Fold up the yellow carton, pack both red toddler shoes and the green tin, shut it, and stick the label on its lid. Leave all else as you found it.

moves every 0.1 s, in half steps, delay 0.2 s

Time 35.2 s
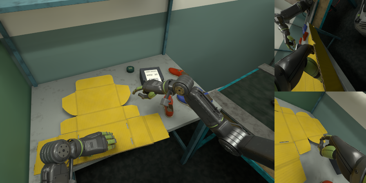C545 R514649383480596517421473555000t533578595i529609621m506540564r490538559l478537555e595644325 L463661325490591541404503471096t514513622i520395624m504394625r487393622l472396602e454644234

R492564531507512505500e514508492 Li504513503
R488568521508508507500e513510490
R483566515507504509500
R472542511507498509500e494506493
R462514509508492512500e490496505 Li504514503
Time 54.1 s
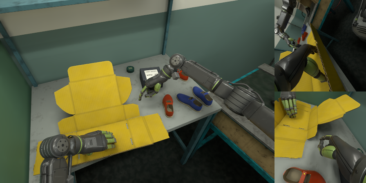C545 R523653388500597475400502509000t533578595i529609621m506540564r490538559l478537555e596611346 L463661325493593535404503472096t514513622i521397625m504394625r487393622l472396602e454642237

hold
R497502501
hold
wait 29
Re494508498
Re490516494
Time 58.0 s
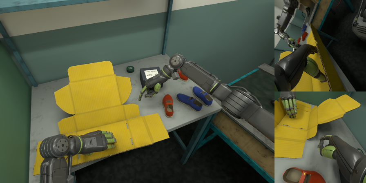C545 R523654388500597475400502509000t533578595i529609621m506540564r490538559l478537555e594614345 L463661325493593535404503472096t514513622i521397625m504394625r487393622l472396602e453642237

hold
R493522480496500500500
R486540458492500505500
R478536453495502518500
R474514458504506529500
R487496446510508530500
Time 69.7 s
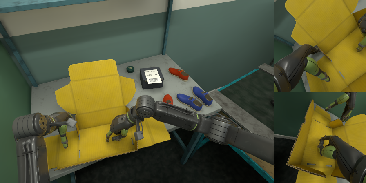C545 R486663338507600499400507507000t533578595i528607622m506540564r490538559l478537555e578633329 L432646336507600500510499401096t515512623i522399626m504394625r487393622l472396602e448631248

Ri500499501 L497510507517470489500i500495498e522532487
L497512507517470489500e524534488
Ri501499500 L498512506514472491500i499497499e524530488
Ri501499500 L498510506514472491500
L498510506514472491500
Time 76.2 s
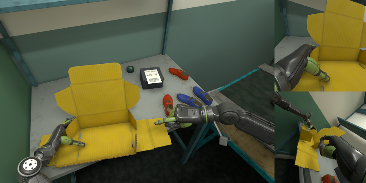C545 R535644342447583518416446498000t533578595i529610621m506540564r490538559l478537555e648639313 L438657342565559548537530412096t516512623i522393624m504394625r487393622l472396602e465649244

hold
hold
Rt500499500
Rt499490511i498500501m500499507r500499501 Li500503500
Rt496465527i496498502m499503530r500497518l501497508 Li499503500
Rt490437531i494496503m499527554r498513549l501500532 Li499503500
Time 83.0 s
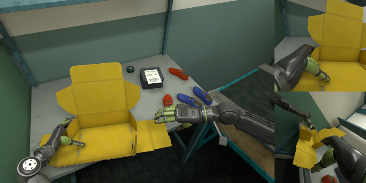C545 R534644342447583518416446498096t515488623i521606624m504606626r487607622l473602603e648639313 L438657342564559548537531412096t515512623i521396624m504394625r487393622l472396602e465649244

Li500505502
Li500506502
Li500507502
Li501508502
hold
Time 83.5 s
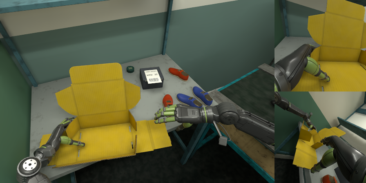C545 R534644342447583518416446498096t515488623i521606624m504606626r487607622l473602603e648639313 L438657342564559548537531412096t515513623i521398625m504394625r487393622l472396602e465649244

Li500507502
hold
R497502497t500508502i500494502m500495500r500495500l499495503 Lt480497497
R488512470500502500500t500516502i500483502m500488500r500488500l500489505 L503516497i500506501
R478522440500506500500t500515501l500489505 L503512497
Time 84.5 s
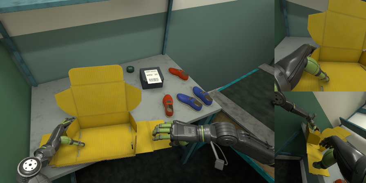C545 R528651326448583521416446504073t515504625i521591626m504593626r487591622l473591609e642650301 L438656342564559549538531413096t513512623i520401626m504394625r487393622l472396602e465649244

R488540504500500500500i500501500m500497500r500499500
R493526519500496500500i500499500 Lt483497497i502502501
R496512533500494500500i500498500m500499500
R496504537500492500500t500499500 Lt486498498i502503501
R497502535500492500500 Lt487499498
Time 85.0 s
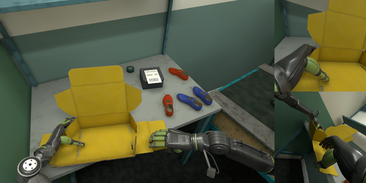C545 R525661326448583521416446503066t516507625i521588626m504587626r487588622l473589609e640653296 L438656342564559548537531412096t513512623i520402626m504394625r487393622l472396602e465649244

R498500533500490500500e505474543
R499502532500490500500t497500500 Lt488501498
R498500521 Li501505501
Rt497502500 Lt487502497
R500498500502498501500t497503499 Lt488503497i501505501
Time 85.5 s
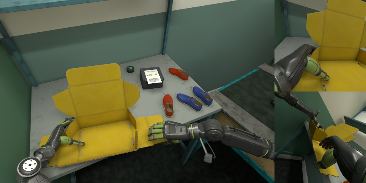C545 R525662335447583517415447497068t516504625i521587626m504587626r487588622l473589609e641646308 L438657342564559549538531413096t515510624i521401626m504394625r487393622l472396602e465649244

Li502506501
Rt497504499 Lt487504497
R502500501 Lt489504497i502506502
R525508501499502502500t498503500 L505510498t489504497
R547518505499504502500 L505508498t490505497i501506502
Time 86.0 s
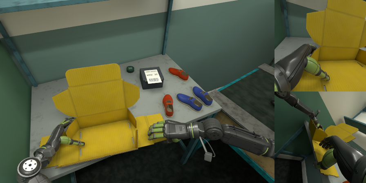C545 R525662335447583517416447496067t515506624i521587626m504587626r487588622l473589609e642645310 L438657342564559549538532413096t515510624i521403626m504394625r487393622l472396602e465649244

R538518523500504500500
R510510540t501499501 Li500504500
R484502530t501498501 Lt492503498i500502500
R470492512 Lt493502498i500500499
R477470498503500499500t501499500 Li499501500
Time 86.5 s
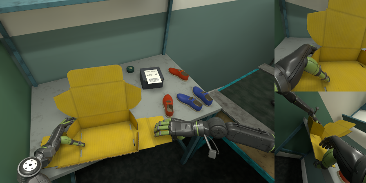C545 R532665341447582519416446498065t514508624i521587626m504587626r487588622l473589609e648640311 L438656342564559549537532413096t515513623i522406627m504394625r487393622l472396602e465649244

R491444496506500502500t502504500 Lt494501499i499501501
R488430498504498500500t502506501 Lt493500499
R478424500504496495500t502507501 Lt494500499i501502500
R461422500501494492500 Lt496500499i501500500
R449426499501494487500t500506500 Li501499499
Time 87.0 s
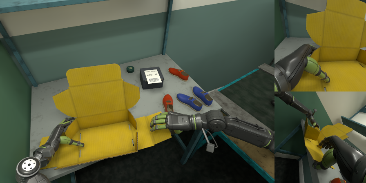C545 R527653342447583520415447495069t515503624i521587626m504587626r487588622l473589609e644641314 L437656342564560549537532413096t515514622i520402627m504394625r487393622l472396602e465649244

R435434496502494484500 Lt497499500i501497499
R425442495501496481500 Li501496498
R419454492502496479500 Li501495498
R416466491502496479500t499502500 Li501494498
R413476488501496481500 Lt496500499i501493497
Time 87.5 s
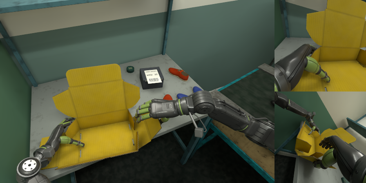C545 R511636342459589518409460491065t516508624i521587626m504587626r487588622l473589609e621638329 L437657342564560549537532413096t516514622i521401626m504394625r487393622l472396602e465649244

R413484488502496484500 Lt495501499
R414498484502500484500t499501500 Lt495502498i501494497
R419510482501502485500 Lt495504498i501494498
R449510487501502492500 Lt494505497
Li501495498
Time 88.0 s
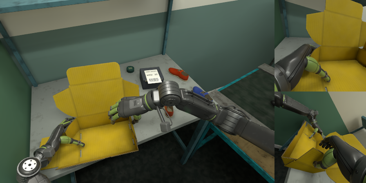C545 R487633339476595518403477490066t515507624i521587626m504587626r487588622l473589609e590629336 L438657342564560549537532413096t517513622i521396625m504394625r487393622l472396602e465649244

Li500499500
Rt500506501 Lt495502499i499501501
Lt496501499
R506498500t501501501i500505500m500505500r500505500l500503499 Lt496500499i500502501
R544494502492506505500t501498501i500507500m500507500r500507500l500504499
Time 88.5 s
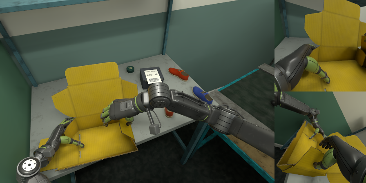C545 R483634338479596519402480490068t514504624i521587626m504587626r487588622l473589609e582627336 L438657342564560548536532412096t515516621i521392623m504394625r487393622l472396602e465649244

R588488506482514508500t501497500l500504499
R610484508479516511500t501496500l500504499
R615482508479516511500t501497500 Li500501501
R613486507477518504500t501498500
R611492507475520497500 Li500502501
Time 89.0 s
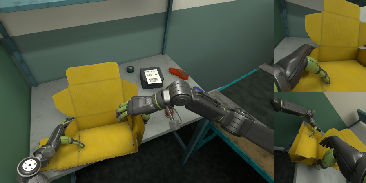C545 R500632339474596510404473502078t515501625i521594626m504594626r487595622l473594607e596631336 L438657342564560548536532412096t516517620i521393624m504394625r487393622l472396602e465649244

R611500507476522491500e586504488
R610506508475522486500
R609510508476522484500
R607512507477522482500
R597526505477520482500
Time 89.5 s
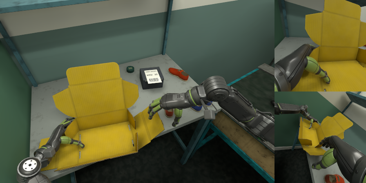C545 R530631340479598493405482527080t515499625i521594626m504594626r487595622l473594607e621634333 L438657342564560548536532412096t516517620i521395624m504394625r487393622l472396602e465649244

R576544504480518486500
R544566498486512492500
R516580493491508496500
R480550479499506508500 Li501500500
R451506466509504521500 Li501500500
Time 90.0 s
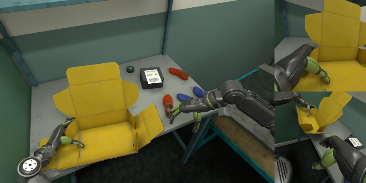C545 R549644340488597478410498543080t515499625i521594626m504594626r487595622l473594607e641632325 L438657342564560548536532412096t516517620i521395624m504394625r487393622l472396602e465649244

R436474465515506527500 Li500499500
R433462468514508529500
R430460471515508527500
R427466474515510527500e431548478 Li500501500
R425474473515514521500
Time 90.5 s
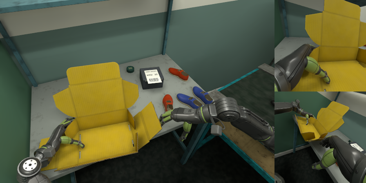C545 R534643333467594489415476547080t515499625i521594626m504594626r487595622l473594607e636642319 L438657342564560548536532412096t516517619i521394624m504394625r487393622l472396602e465649244

R422482470516518515500
R421490467518522509500
R423498466518526505500
R429506468515530501500e404522465 Li500497499
R434512470513534499500e413510471
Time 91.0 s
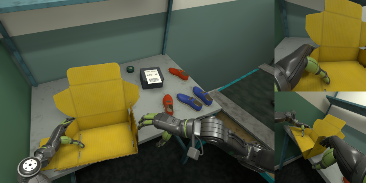C545 R512638326453588509428456554080t515499625i521594626m504594626r487595622l473594607e613654312 L438657342564560548536532412096t516517619i521397625m504394625r487393622l472396602e465649244

R445518477512536496500e416508461 Li500496499
R454522480509534493500i502503500
R473516487505522493500 Li500499500
Rt501500500r500497500l499500500
Rt501507501i500496500m500498500r500494500l500497501
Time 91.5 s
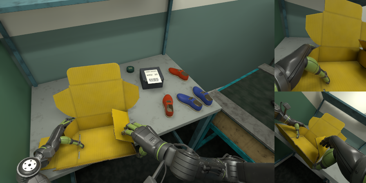C545 R496642320462587532446451569081t514498625i520594626m504594626r487595622l473594607e589658301 L438657342564560548536532412096t515517619i521393624m504394625r487393622l472396602e465649244

R502504505 Li501502501
hold
Rt501506501i500495501m500498500r500498500l499501500
Rt501506501i500494501l499501500
Rt501507500m500498500
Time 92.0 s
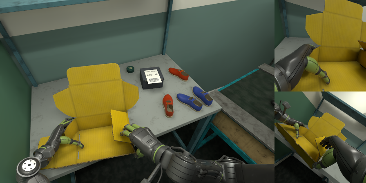C545 R496642320463587533447451569076t514502625i520594625m504592626r487589622l473589609e586658300 L437657342564560548536532412096t515517619i521394624m504394625r487393622l472396602e465649244

hold
Rt500503500
Rt500500499m500499500r500498500l500499500
Rt500498500r500497500l500498500
R499502508501502498500t500497500i501498500 L505504498504500501500
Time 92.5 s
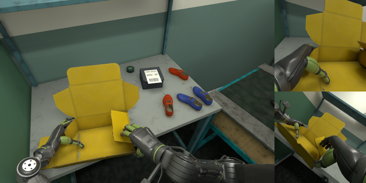C545 R496642320463587533447451569068t515508625i520591626m504590626r487588622l472590609e586658300 L438657342564560548536532412096t515517619i521394624m504394625r487393622l472396602e465649244

R490502520499504497500t500495500i501501500m500504500r500508500l500507498 L506502496511500504500
R483504528496506499500i500503500l500508497 L506500496517500506500i500502500
R481502531498508499500t500500499i500499500m500499500r500497500l500497500e480488514 L508500495519500507500
R485502527499506497500e485484522 L508500495517500506500i501501500
R492500514e492490516
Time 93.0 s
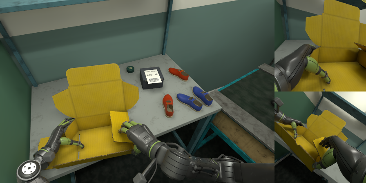C545 R493643324465588533449453572076t515501625i521592626m504593626r487593622l473593608e584657300 L438656341563557553536539415096t517517619i520395624m504394625r487393622l472396602e466650243

Rl499501499e498496506 L506504500505500504500i502500501
Lt492500500
Rt501502501 Li503501501
L508506501
Li504501500
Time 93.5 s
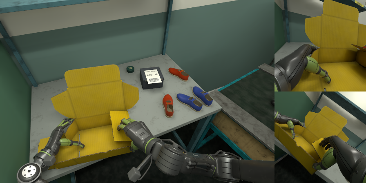C545 R492643327467588534450453573073t514501624i520589626m504590626r488584622l473583611e582655303 L438656341562556556535543417096t519516620i519394624m504394625r487393622l472396602e468651243

hold
Rt501502500
R502500501 Lt491500499
hold
hold
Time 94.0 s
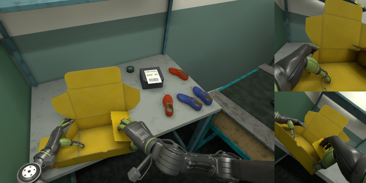C545 R492643327467588534450453573073t514501625i520589626m504590626r488584622l473583611e582655303 L438655341562555556536544417096t519516620i522396625m504394625r487393622l472396602e468651243

R499506508489496489500e490482531
R498510516478492479500e480470546 Li502498499
R499510519478492479500e480472535
R499508513483494483500e484476530 Li501497499
R500508511487496484500e489474534 Lt490500499
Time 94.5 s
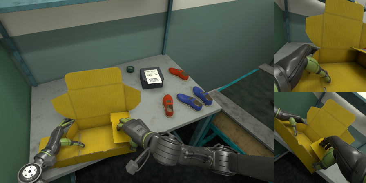C545 R491645328474594524444465575073t516501624i521589626m504589625r488584622l473583611e580652308 L438655341561555556536544418096t519515620i522396625m504394625r487393622l472396602e468652243

R502508511487496484500e489476528 Li501497499
R502512511485496479500e483472528 Lt490501499i501497499
R503514510484496475500e483466534
R511512504489488479500e497466540 Li500498499
R517514500498478484500e519474540
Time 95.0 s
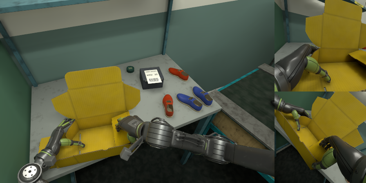C545 R491647330489599510437486576073t517501624i521589626m504589626r488584622l473583611e576645316 L438655341562555556536544418096t519515621i522393624m504394625r487393622l472396602e468652242

R525514497506470490500e535486533
R527512496509466493500 Li501500500
R524510499512464496500t499499500i500505500m500505500r500508500l499508498 Li501500500
R518510505514464497500t499497500r499508500l500510497 Lt489500499
R510508513516464498500r499508500
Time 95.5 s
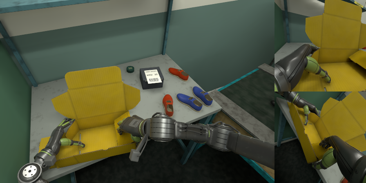C545 R496648330498599513419491558072t515502625i521589626m504589626r488589622l473583611e580639325 L438655341562555556535544418096t518515621i521394624m504394625r487393622l472396602e468651243

R504504519517466500500r499503500l500507497
R502504522516468502500r500499500
R500504522516468502500e531498510
R498502521517466500500l499503499e528496511
R499502519516468502500i500500499 Li500499500
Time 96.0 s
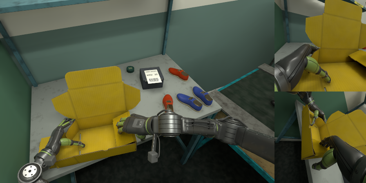C545 R497650335492596527405484527080t515499625i521594626m504595625r487596622l473593608e590637330 L438655341562555556536544417096t518515621i521394624m504394625r487393622l472396602e468651243

R499502515514474503500
R498504510510480502500
R499504508509482499500i500501500
R497502507509482499500 Li500501500
R496504511510476502500
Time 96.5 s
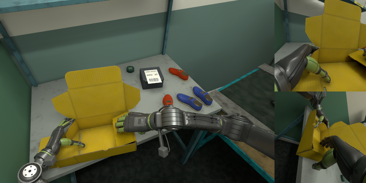C545 R496651339483592536402482500080t515499625i521594625m504594625r487595622l472596607e597635333 L438655341562556556535544417096t518515621i521393624m504394625r487393622l472396602e468651243

R495506513514468503500
R495506513516466502500
R495506513515468501500 Li501501501
R496502509508480501500
Ri500499501
